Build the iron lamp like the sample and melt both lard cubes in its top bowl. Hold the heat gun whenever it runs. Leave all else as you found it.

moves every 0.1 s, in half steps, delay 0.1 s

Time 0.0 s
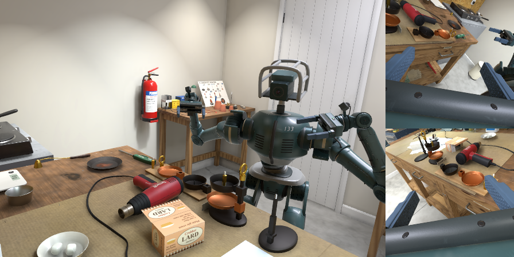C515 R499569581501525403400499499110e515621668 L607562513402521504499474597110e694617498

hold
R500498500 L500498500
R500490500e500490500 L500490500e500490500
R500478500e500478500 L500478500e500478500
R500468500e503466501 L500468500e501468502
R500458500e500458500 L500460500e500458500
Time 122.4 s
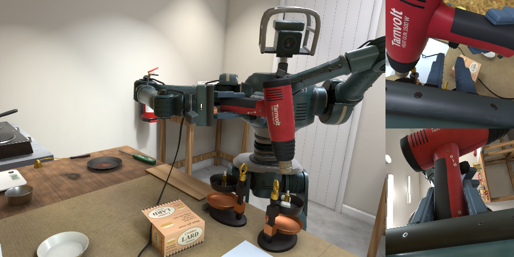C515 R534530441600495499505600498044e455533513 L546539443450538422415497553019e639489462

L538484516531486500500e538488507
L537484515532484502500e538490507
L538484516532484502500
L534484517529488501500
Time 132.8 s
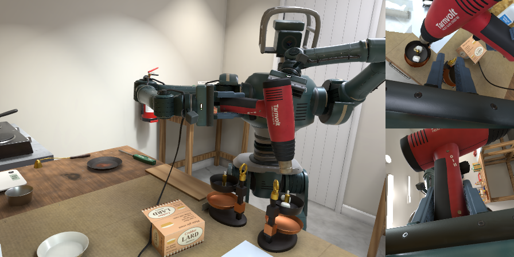C515 R534530441600495499505600498044e455533513 L560533448462566435408480533019e652487464

hold
hold
hold
hold
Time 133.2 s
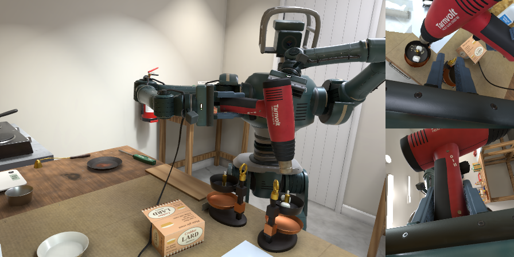C515 R534530441600495499505600498044e455533513 L560533448462566435408480533019e652487464

hold
hold
hold
hold
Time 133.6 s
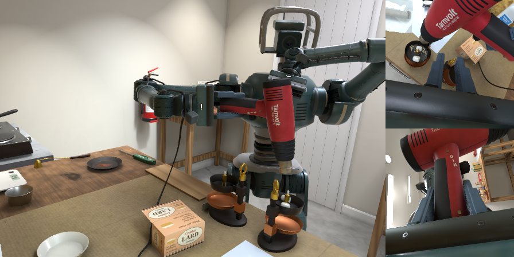C515 R534530441600495499505600498044e455533513 L560533448462566435408480533019e652487464

hold
hold
hold
hold
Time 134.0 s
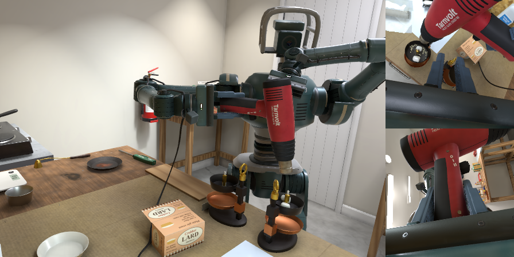C515 R534530441600495499505600498044e455533513 L560533448462566435408480533019e652487464

hold
hold
hold
hold
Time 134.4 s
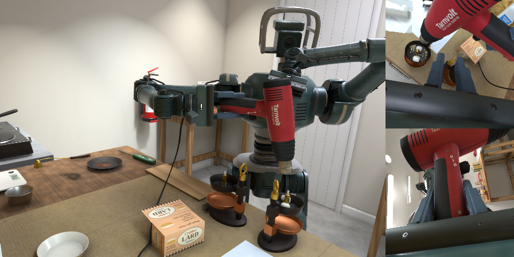C515 R534530441600495499505600498044e455533513 L560533448462566435408480533019e652487464

hold
hold
hold
hold
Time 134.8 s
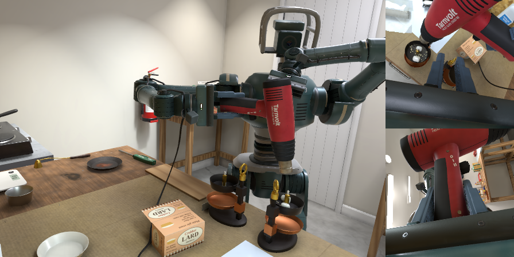C515 R534530441600495499505600498044e455533513 L560533448462566435408480533019e652487464

hold
hold
hold
hold
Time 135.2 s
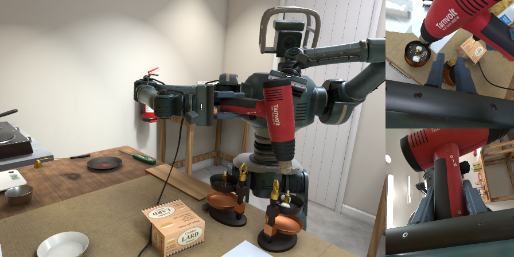C515 R534530441600495499505600498044e455533513 L560533448462566435408480533019e652487464

hold
hold
hold
hold
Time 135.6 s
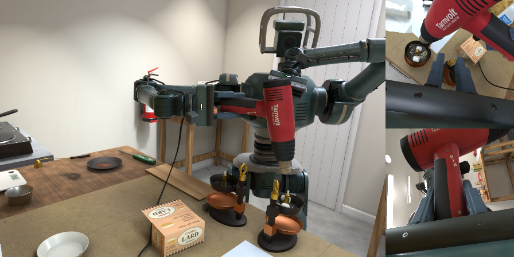C515 R534530441600495499505600498044e455533513 L560533448462566435408480533019e652487464

hold
hold
hold
hold
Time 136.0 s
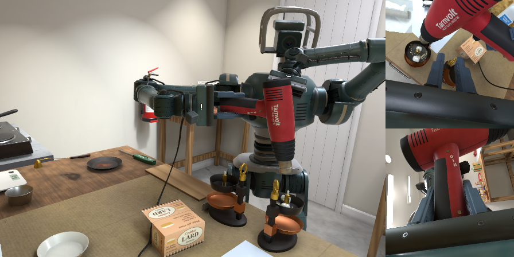C515 R534530441600495499505600498044e455533513 L560533448462566435408480533019e652487464

hold
hold
hold
hold
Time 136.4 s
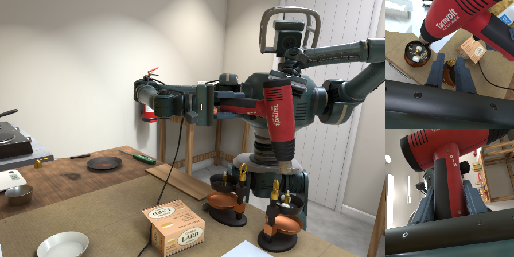C515 R534530441600495499505600498044e455533513 L560533448462566435408480533019e652487464

hold
hold
hold
hold
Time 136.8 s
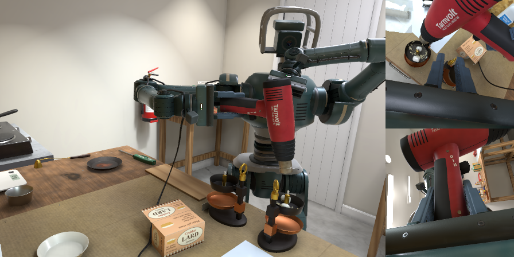C515 R534530441600495499505600498044e455533513 L560533448462566435408480533019e652487464

hold
hold
hold
hold
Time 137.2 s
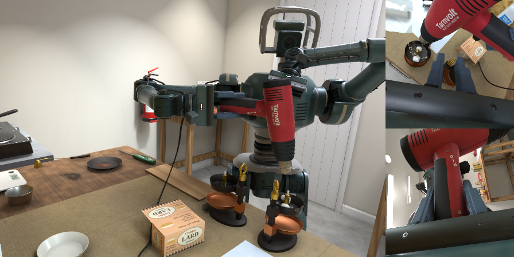C515 R534530441600495499505600498044e455533513 L560533448462566435408480533019e652487464

hold
hold
hold
hold
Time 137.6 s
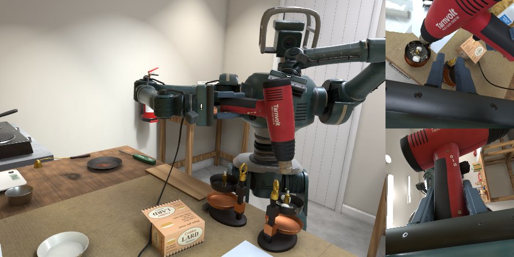C515 R534530441600495499505600498044e455533513 L560533448462566435408480533019e652487464

hold
hold
hold
hold
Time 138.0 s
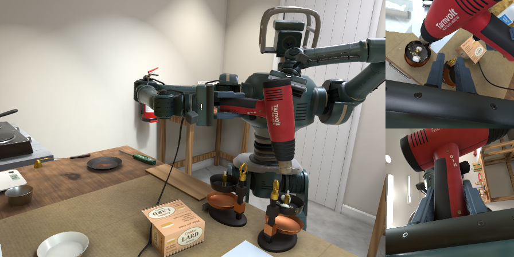C515 R534530441600495499505600498044e455533513 L560533448462566435408480533019e652487464

hold
hold
hold
hold
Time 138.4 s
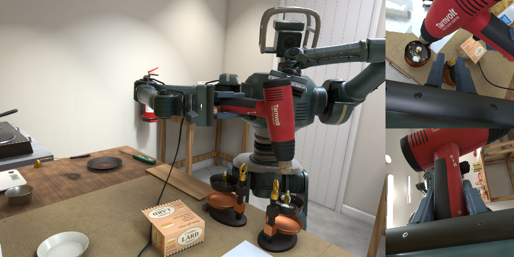C515 R534530441600495499505600498044e455533513 L560533448462566435408480533019e652487464

hold
hold
hold
hold
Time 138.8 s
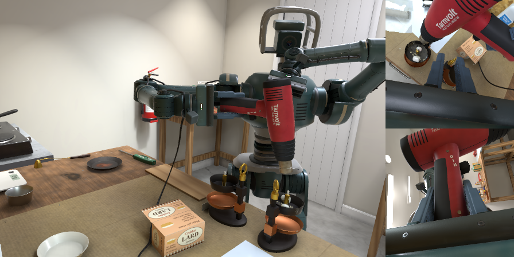C515 R534530441600495499505600498044e455533513 L560533448462566435408480533019e652487464

hold
hold
hold
hold
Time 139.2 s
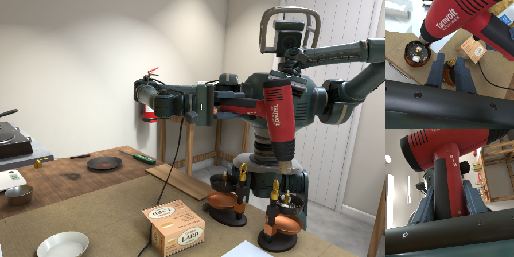C515 R534530441600495499505600498044e455533513 L560533448462566435408480533019e652487464

hold
hold
hold
hold
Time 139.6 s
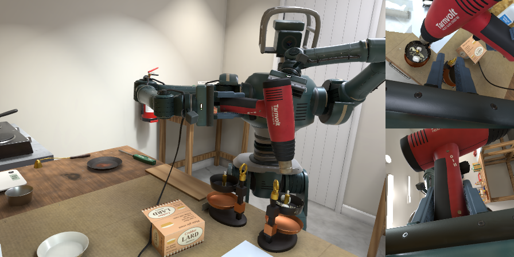C515 R534530441600495499505600498044e455533513 L560533448462566435408480533019e652487464

hold
hold
hold
hold
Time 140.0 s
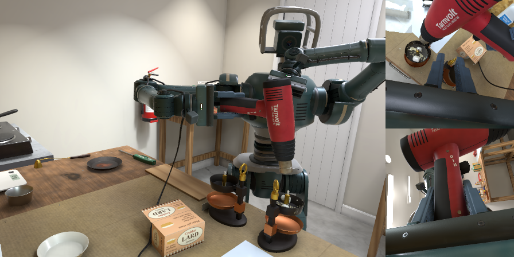C515 R534530441600495499505600498044e455533513 L560533448462566435408480533019e652487464

hold
hold
R498506504
R495514508
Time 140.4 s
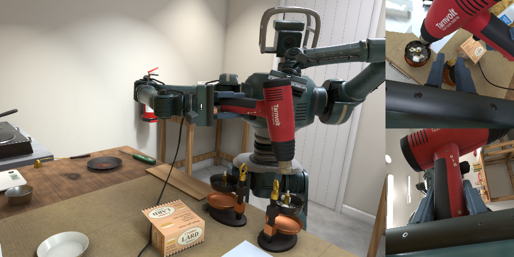C515 R534531441600495499505600498044e455533513 L560533448462566435408480533019e652487464

R494518509
R495516508
R498508504
R499500503
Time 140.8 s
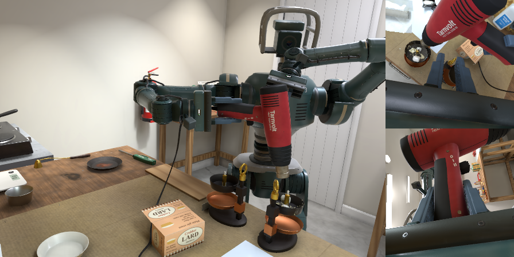C515 R533535443600495499505600498044e455534515 L560533448462566435408480533019e652487464

hold
hold
R500496500
hold
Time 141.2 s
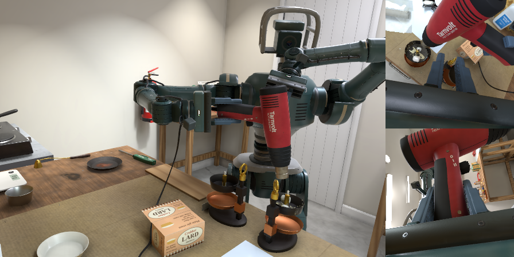C515 R533535443600495499505600498044e455534515 L560533448462566435408480533019e652487464

hold
hold
hold
hold
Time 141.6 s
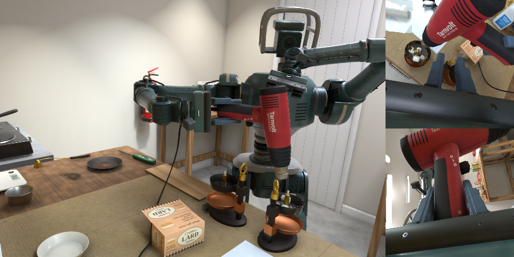C515 R533535443600495499505600498044e455534515 L560533448462566435408480533019e652487464

hold
hold
hold
hold
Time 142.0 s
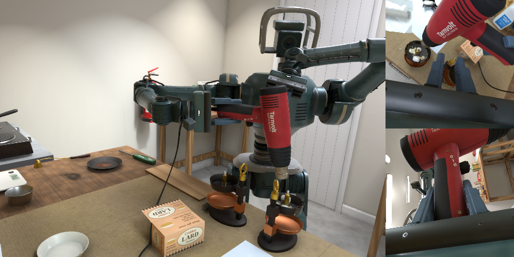C515 R533535443600495499505600498044e455534515 L560533448462566435408480533019e652487464

hold
hold
hold
hold
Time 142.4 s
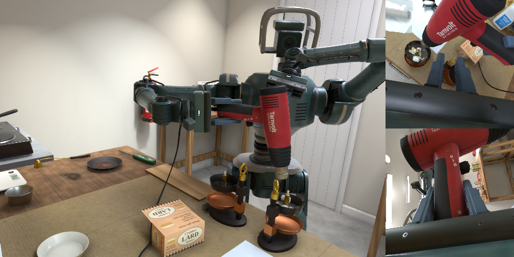C515 R533535443600495499505600498044e455534515 L560533448462566435408480533019e652487464

hold
hold
hold
hold
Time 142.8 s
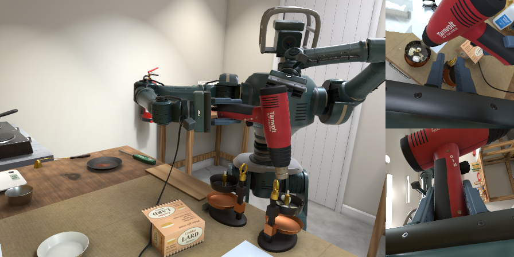C515 R533535443600495499505600498044e455534515 L560533448462566435408480533019e652487464

hold
hold
hold
hold
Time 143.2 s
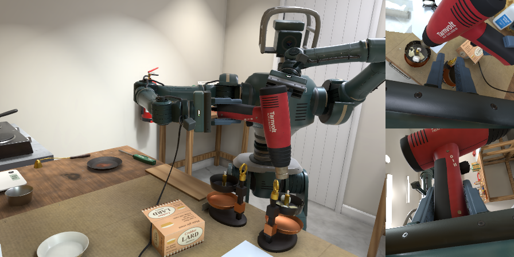C515 R533535443600495499505600498044e455534515 L560533448462566435408480533019e652487464

hold
hold
hold
hold
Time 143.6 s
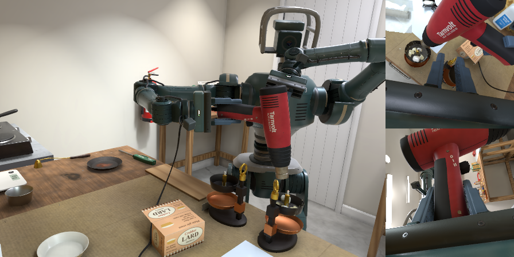C515 R533535443600495499505600498044e455534515 L560533448462566435408480533019e652487464

hold
hold
hold
hold
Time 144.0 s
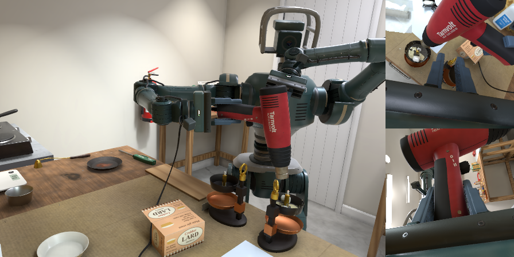C515 R533535443600495499505600498044e455534515 L560533448462566435408480533019e652487464

hold
hold
hold
hold
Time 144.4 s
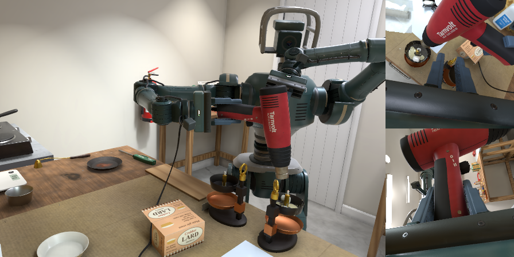C515 R533535443600495499505600498044e455534515 L560533448462566435408480533019e652487464

hold
hold
hold
hold
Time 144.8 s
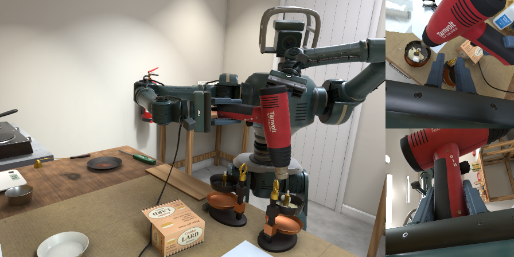C515 R533535443600495499505600498044e455534515 L560533448462566435408480533019e652487464

hold
hold
hold
hold
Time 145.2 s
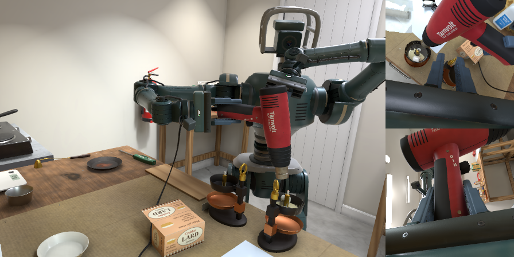C515 R533535443600495499505600498044e455534515 L560533448462566435408480533019e652487464

hold
hold
hold
hold
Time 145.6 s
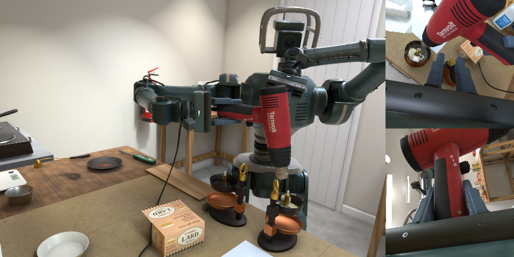C515 R533535443600495499505600498044e455534515 L560533448462566435408480533019e652487464

hold
hold
hold
hold
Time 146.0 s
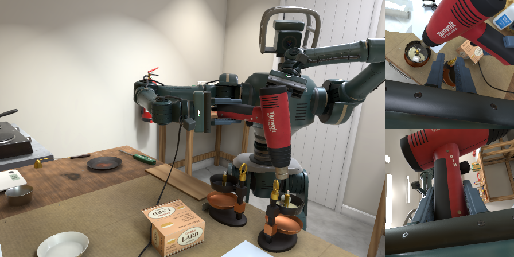C515 R533535443600495499505600498044e455534515 L560533448462566435408480533019e652487464

hold
hold
hold
hold
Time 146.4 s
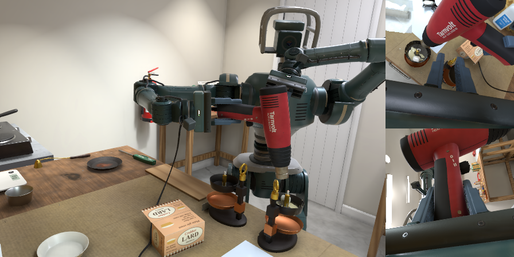C515 R533535443600495499505600498044e455534515 L560533448462566435408480533019e652487464

hold
hold
hold
hold
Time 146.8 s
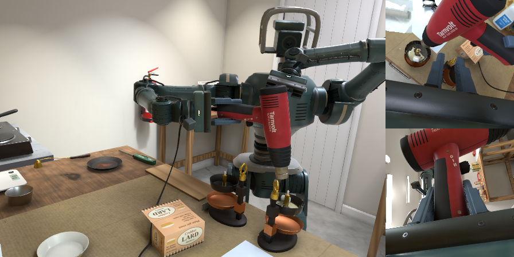C515 R533535443600495499505600498044e455534515 L560533448462566435408480533019e652487464

hold
hold
hold
hold
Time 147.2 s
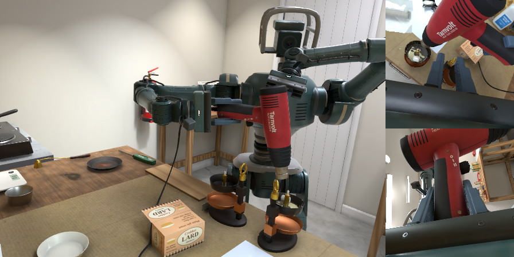C515 R533535443600495499505600498044e455534515 L560533448462566435408480533019e652487464

hold
hold
hold
hold
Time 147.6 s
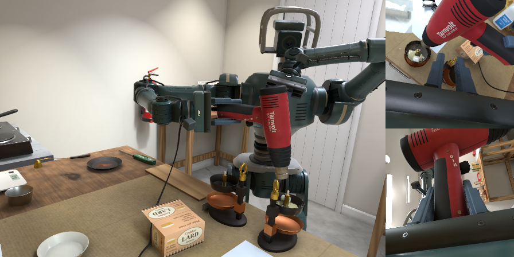C515 R533535443600495499505600498044e455534515 L560533448462566435408480533019e652487464

hold
hold
hold
hold
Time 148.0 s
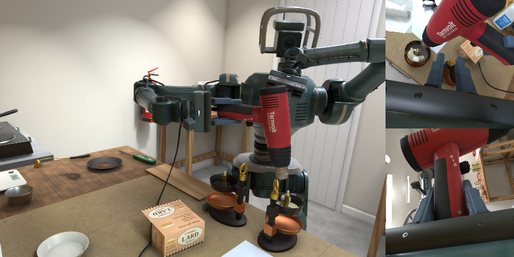C515 R533535443600495499505600498044e455534515 L560533448462566435408480533019e652487464

hold
hold
hold
hold
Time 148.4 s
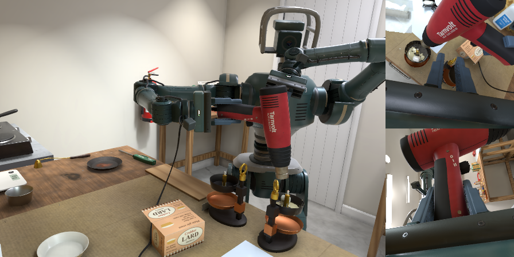C515 R533535443600495499505600498044e455534515 L560533448462566435408480533019e652487464

hold
hold
hold
hold
